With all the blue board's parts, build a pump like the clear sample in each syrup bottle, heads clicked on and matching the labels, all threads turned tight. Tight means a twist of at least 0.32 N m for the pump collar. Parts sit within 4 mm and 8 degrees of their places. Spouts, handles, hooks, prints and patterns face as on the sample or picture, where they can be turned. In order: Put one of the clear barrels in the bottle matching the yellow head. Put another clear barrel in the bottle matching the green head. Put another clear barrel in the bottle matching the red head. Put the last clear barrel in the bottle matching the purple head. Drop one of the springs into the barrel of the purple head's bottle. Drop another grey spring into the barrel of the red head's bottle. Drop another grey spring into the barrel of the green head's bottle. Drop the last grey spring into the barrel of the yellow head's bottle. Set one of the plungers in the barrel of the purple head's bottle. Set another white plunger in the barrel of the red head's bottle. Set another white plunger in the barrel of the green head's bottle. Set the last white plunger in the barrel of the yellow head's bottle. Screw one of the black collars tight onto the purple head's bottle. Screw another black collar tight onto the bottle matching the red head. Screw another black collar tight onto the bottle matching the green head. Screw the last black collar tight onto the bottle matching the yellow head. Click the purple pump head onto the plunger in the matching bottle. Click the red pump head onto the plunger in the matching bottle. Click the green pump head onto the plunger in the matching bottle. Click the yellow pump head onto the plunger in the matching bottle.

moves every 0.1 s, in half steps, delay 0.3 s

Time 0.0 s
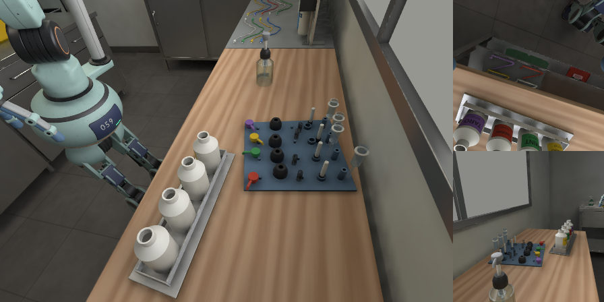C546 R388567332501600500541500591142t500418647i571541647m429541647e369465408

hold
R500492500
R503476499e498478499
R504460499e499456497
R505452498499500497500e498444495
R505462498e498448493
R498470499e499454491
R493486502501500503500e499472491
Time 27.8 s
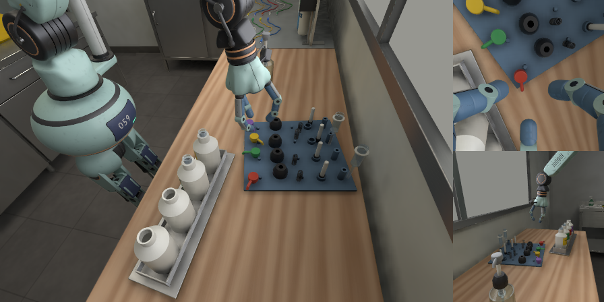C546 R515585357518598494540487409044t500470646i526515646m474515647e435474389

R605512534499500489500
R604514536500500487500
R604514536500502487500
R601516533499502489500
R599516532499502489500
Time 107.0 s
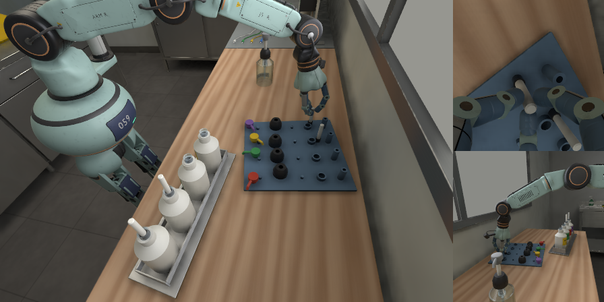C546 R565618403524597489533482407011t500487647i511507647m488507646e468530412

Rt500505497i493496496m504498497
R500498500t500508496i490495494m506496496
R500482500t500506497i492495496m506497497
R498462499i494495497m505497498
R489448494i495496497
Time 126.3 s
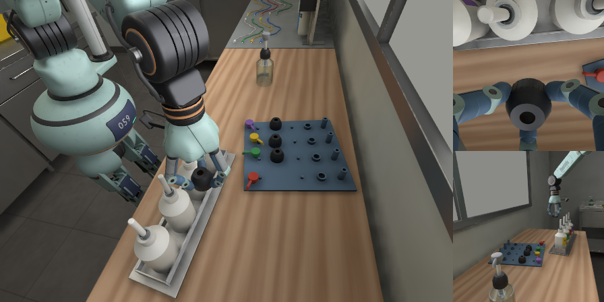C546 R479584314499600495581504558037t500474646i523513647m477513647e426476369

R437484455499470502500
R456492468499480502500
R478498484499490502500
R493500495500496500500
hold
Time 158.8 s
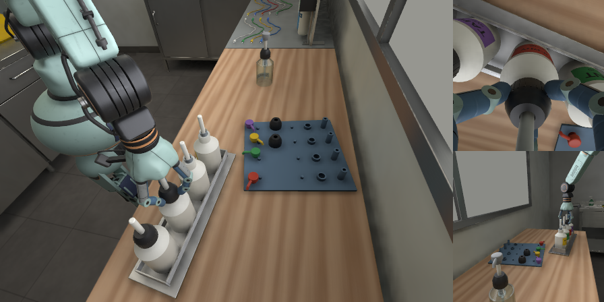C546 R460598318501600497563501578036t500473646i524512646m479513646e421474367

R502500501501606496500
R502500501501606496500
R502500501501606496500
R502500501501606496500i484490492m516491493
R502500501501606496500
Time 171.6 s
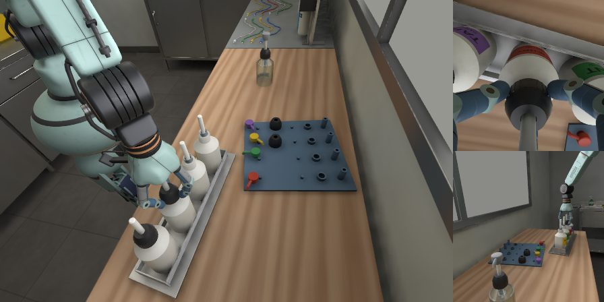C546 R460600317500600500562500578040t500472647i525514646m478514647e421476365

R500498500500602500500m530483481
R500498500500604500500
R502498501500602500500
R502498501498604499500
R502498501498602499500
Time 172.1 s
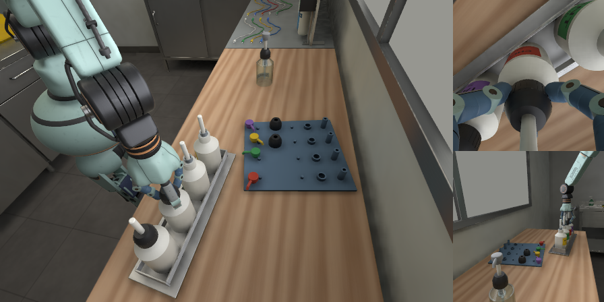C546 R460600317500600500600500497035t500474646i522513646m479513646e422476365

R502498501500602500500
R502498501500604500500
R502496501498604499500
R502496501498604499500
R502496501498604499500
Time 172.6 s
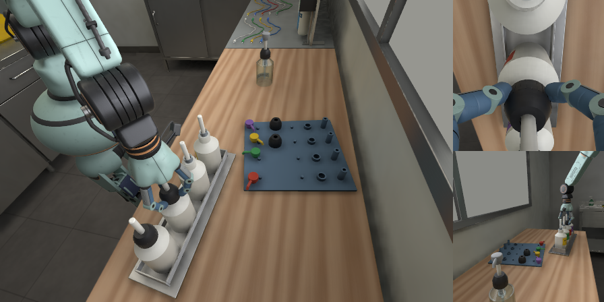C546 R460601317500600500554500416035t500474646i522513646m479512646e422476365

R503496499500604500500
R504496499500604500500
R504496499498602499500
R503496499498602499500i471481482
R503496499498604499500
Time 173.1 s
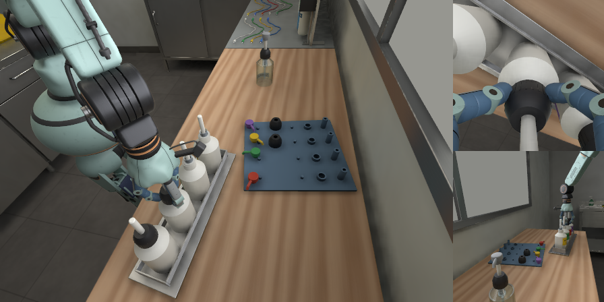C546 R460601317500600501461500408035t500474646i522513646m478513646e422476365

R503496499498602499500
R503496499498600499500
R503496499498594499500
R503496497498574499500
R504496495500554500500i466485480m526479481
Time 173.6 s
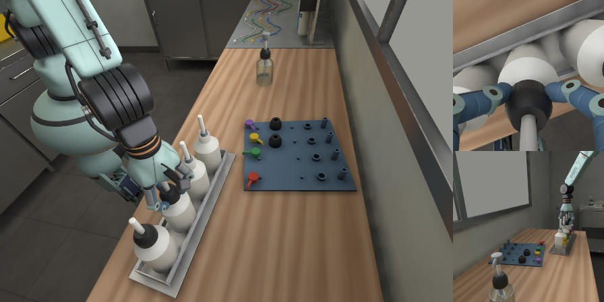C546 R460601318500600500402500479035t500474646i523513646m479514646e422476365

R502496494500530500500i464488480m523477482
Rt500524488i462490480m521475483
Ri461491479m520473482
hold
R500496494501506498500i461492479m520471481
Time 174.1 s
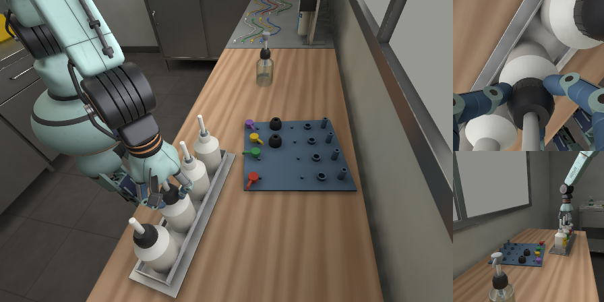C546 R460601318500600500404499528036t500475646i528508646m485519645e422476365

R500496494501516498500
R501496496498526499500i461494480m520470482
R501496496498530499500i461495480m519469481
R501496496500528500500i461497480m519468481
R501496496500518500500i461498480m518466481
hold
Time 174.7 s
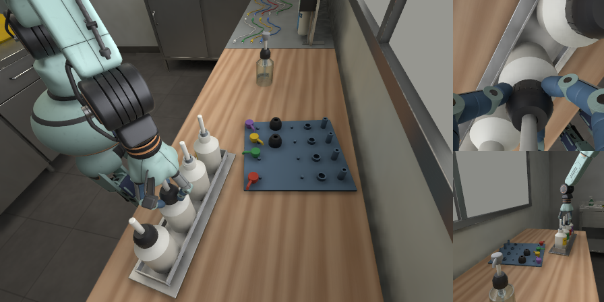C546 R460601318500600500407500537036t500475646i526507646m484519646e422476365

R501496498500506500500i461499480m517464480
hold
Rt500519492i468498486m514471486
R501494498t500506498i490498497m507491497
Rt500499500i501500500m499501500
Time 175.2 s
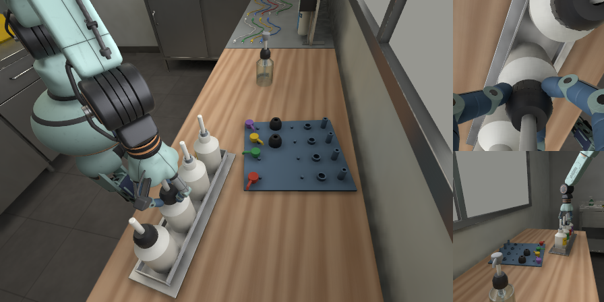C546 R460601318500600500412500547036t500475646i526508646m484520646e422476365

R501492498t500497500i502502500m497501500
R501490498t500495500i503504500m495501500
R500476500t500491500i505507500m490501500
R501460503500500500500t500494500i503507500m490499499
R501436503500494500500t500496500i502506500m490496500
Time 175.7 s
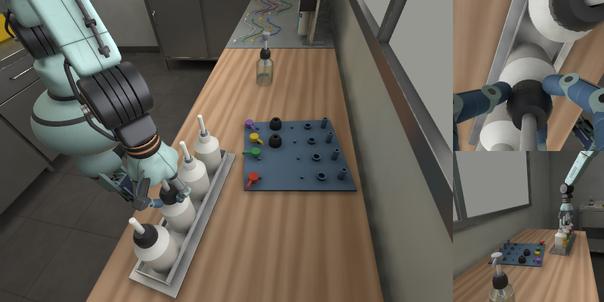C546 R460600317500600500412500548042t500472646i528508646m482523646e421476365

R504420506500490500500i500504500m495496500
R513408511498486499500
R524408521497482501500m499498500
R538428536499482502500
R554456551500484500500
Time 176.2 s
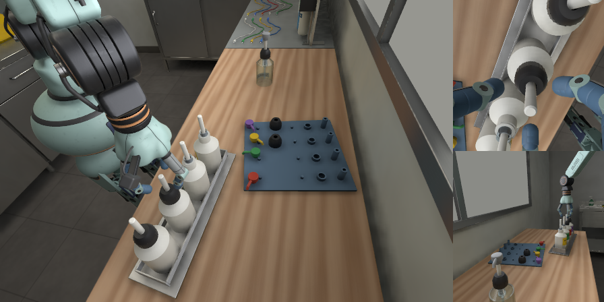C546 R461584318501600500410501544055t500465646i531517646m470519646e417469370

R566490559500484500500
R571518565500482500500
R571540565500482500500
R567550563500482500500
R566556561498480499500
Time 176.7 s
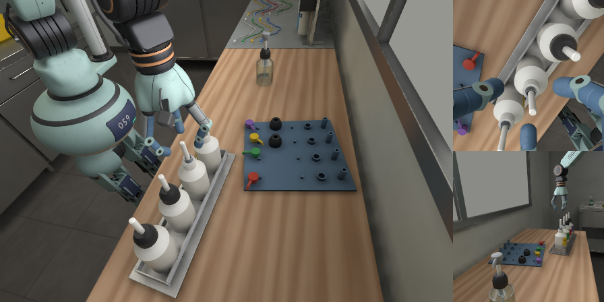C546 R477573333500600498404501527055t500465646i531517646m469518646e419465381

R564558560498482499500
R563560558500482500500
R563564558500482500500
R563564558499482497500
R561562557499482497500
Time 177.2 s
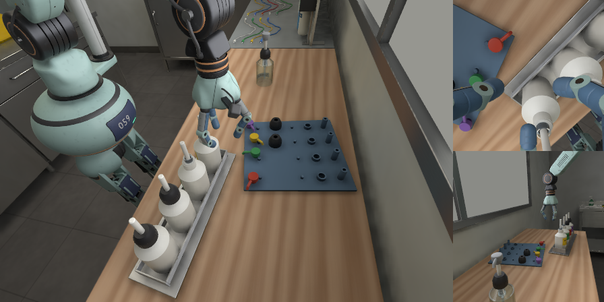C546 R493586348500600497401500511055t500465646i531517646m469518646e430471384

R561562557500482500500
R563562558500482500500
R564560560498482499500
R566556561498482499500
R566548561499482497500
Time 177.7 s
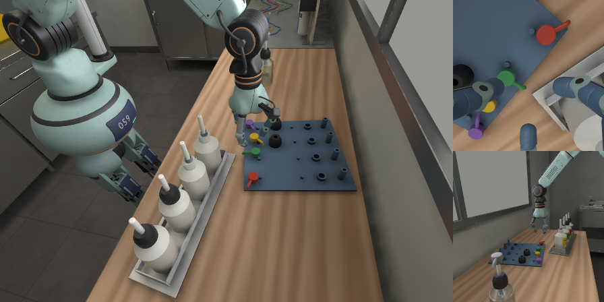C546 R510603363500600496400499494055t500465646i531517646m469518646e445484388

R564538560499482497500
R553524550500486500500
R537512534500492500500
R518504517
hold
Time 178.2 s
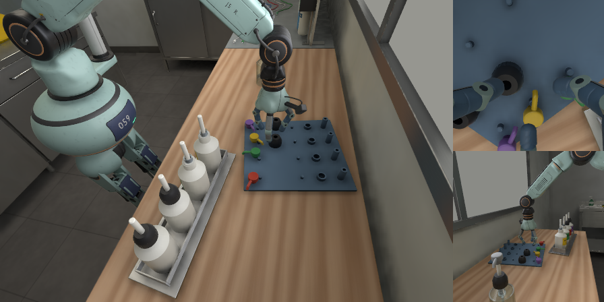C546 R528616380500600495403499477055t500465646i531517646m469518646e458501396

hold
R501500498
hold
R500510500
R501526498
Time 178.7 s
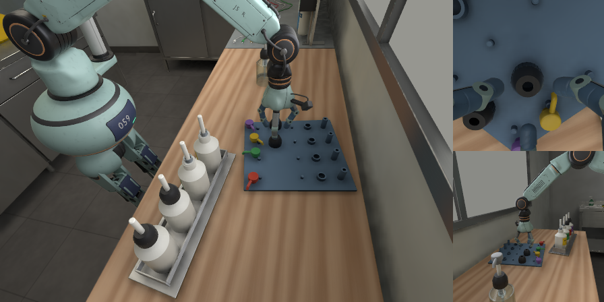C546 R531617383501600495403499475055t500465646i531517646m469518646e460505399

R501540498
R501546498
R501542498t500504500i496498500m504498500
R500538500
R500526500i496498500
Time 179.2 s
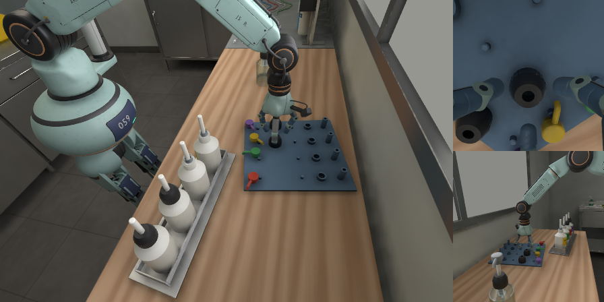C546 R531624383500600495403499475055t500465646i531517646m469518646e461509398

R500512500t500504500i496498500m503498500
Rt500504500i496498500m503498500
Ri496498500m503498500
Rt500504500i496498500m503498500
Rt500504500i496498500m503498500
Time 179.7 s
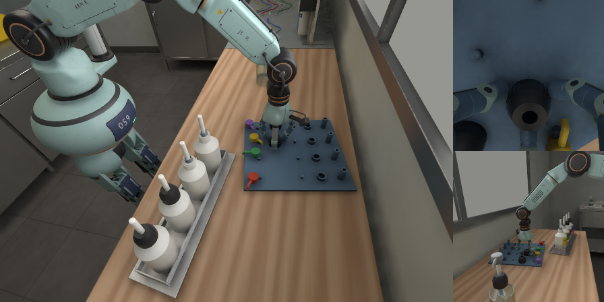C546 R531631383501600495403499475044t500470646i526515646m473515646e463515398

Rt500499500i499500500m500500501
Rt500504498i493496497m507496497
Rt500510496i486492494m514492494
R498490499500498500500t500513495i484490492m516491492
R497472497500496500500t500511496i486492494m513493494
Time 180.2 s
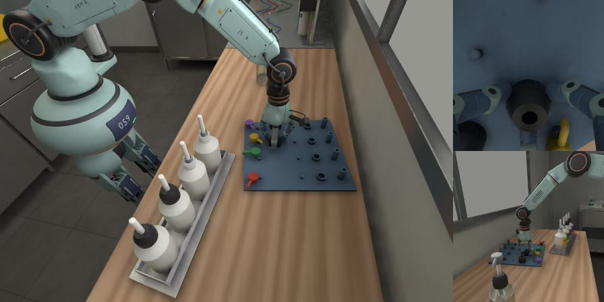C546 R531631383501600495403499475040t500472647i523514647m475514647e463514398

R487452489500490500500t500509497i488493495m512494496
R471434479500480500500i489493495m511494496
R455424472502470501500t500508497
R447416465502466501500i490494496m511495496
R442416461500464500500m510495496
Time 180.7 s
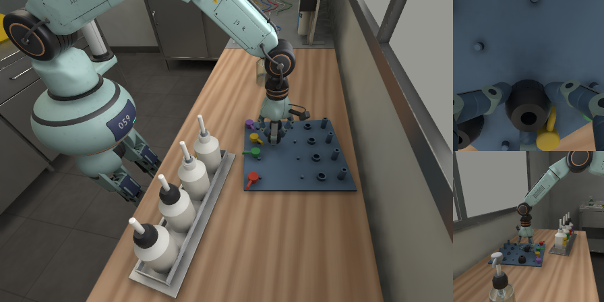C546 R529623381501600495405499470037t500474646i522513646m477513646e461509398

R438420459499464502500
R435422456499464502500
R432424453499464502500
R430430452501464503500
R427436449501464503500
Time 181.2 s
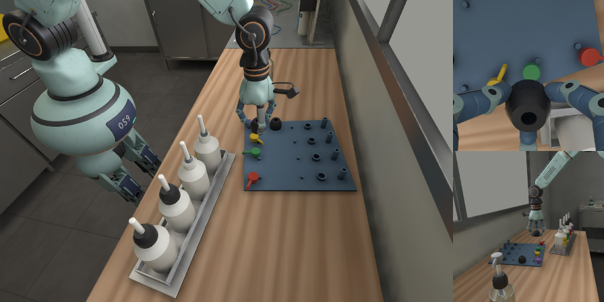C546 R513601371503600495420500440037t500474646i522513646m477513646e448486394

R423440446499464502500
R420444445499464502500
R419454447499464502500
R416462443500464500500
R413472440498464499500
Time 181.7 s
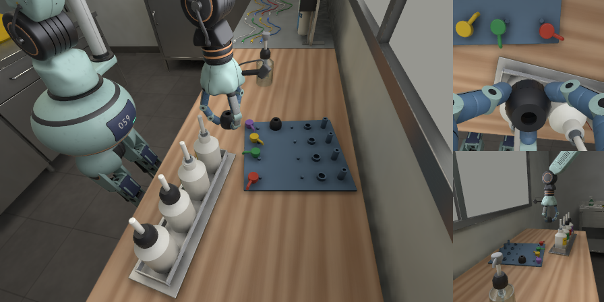C546 R493583357505600496445500417037t500474646i522513646m477513646e430469390

R413486440497464501500
R423496448499468502500
R445504462499478502500
R467506478499486502500
R486504491
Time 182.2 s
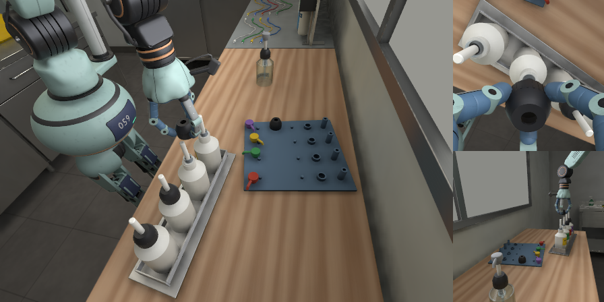C546 R468575340507600498477499403037t500474646i522513646m477513646e412459387

hold
hold
hold
R516504510t500511496i486491494m514492494
R528510516501500503500t500513495i485490492m516491492
R525522513i484490492
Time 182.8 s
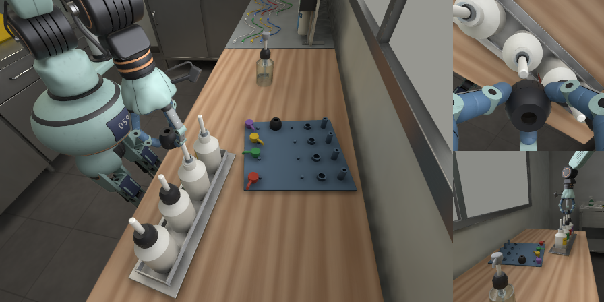C546 R464576337506600498484499401037t500474646i522513646m477513646e411459385

R514532507m516491493
R505538504501500498500
R501540503
R500532500
R500524500
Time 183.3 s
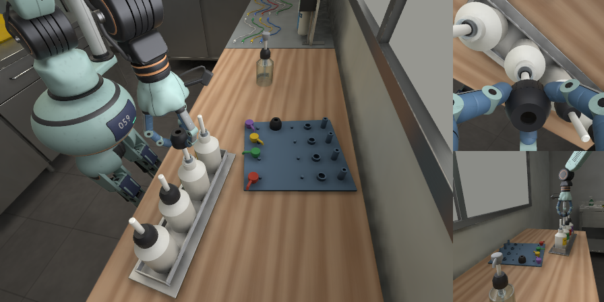C546 R469581340505600498484499401036t500474646i522512646m477513645e415461384

R500522500
R500528500
R499532502
R501532503
R501526503
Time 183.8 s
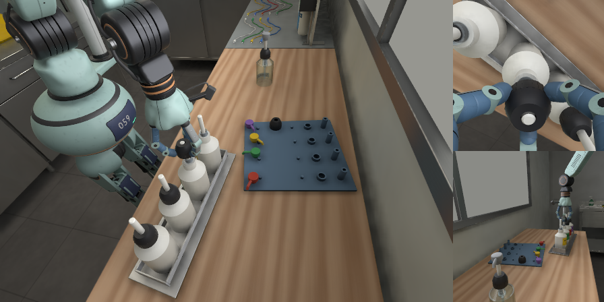C546 R469589340506600498484499401036t500474646i522512646m477513645e419465381

R500520500
R500516500
R500514500
hold
Rt500508497i490493496m511493496
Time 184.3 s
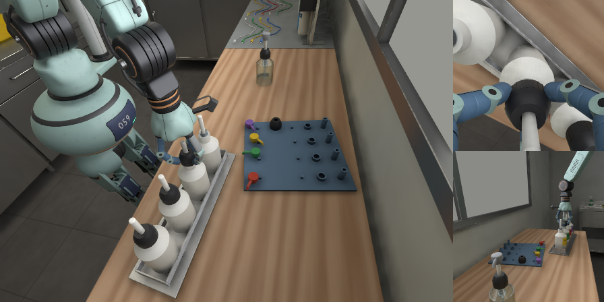C546 R469597341505600498484499401036t500474646i522512646m477513645e423468378

R502500501t500509497i489492495m512492495
Rt500510496i487491494m514491494
R502500501500504500500t500512495i484490492m517490492
R502500501500522500500
R502500501503544499500
R502500501505572498500
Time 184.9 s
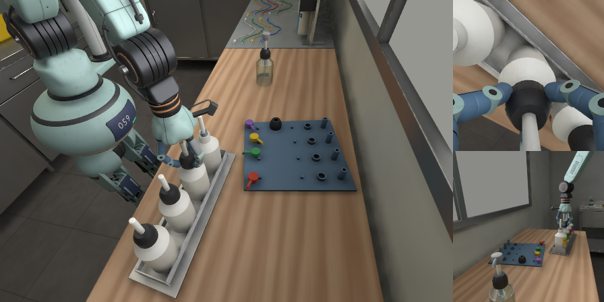C546 R469598340505600498484499401036t500474646i522513646m476513646e423469378

R502500501505594498500
R502500501504606499500
R502500501504608499500
R502500501505608498500
R502500501505608498500m515488493
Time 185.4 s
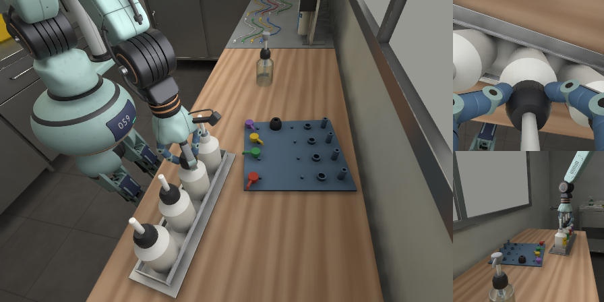C546 R469599340506600499438502422036t500475645i522512646m477514646e423469378

R502500501505608498500
R504498501505602498500
R504498501505582498500
R504498501503556499500i483492493
R504498501501530498500
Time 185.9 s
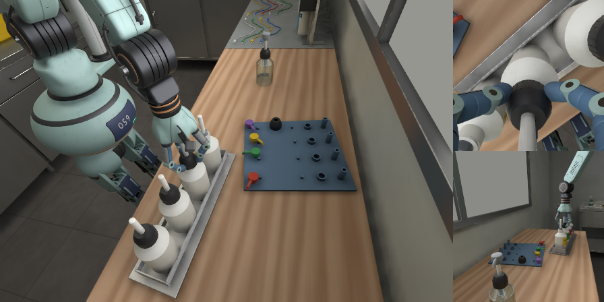C546 R468599340505600498402505520036t500474646i523512646m477514646e423469378

hold
hold
Rt500509497i487494495m511491495
R504498501502500501500t500503499i495498499m504497499
R504500501502500505500t500499500i501500500m499501500
